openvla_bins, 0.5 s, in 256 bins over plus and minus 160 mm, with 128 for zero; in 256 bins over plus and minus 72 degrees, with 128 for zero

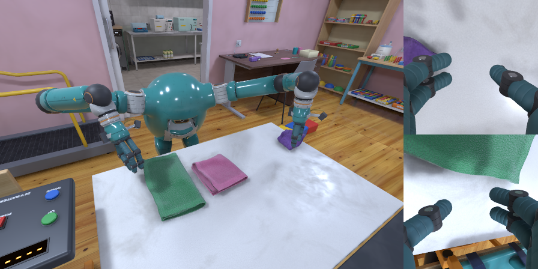R -218 101 608, 37 91 19, 65 -11 -75, 40, tips 0 -29 145, 12 28 146, -12 28 146. L 375 23 767, 6 88 48, -52 44 -73, 40, tips 0 29 145, 12 -28 147, -12 -28 146. Base. Camera 1279, 3 -83 -55

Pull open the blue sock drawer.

128 128 128 128 128 128 82 128 128 128 128 128 128 128 128 128 128 128 128 128 128 128 81 128 128 128 128 128 128 128 128 128 74 199 116
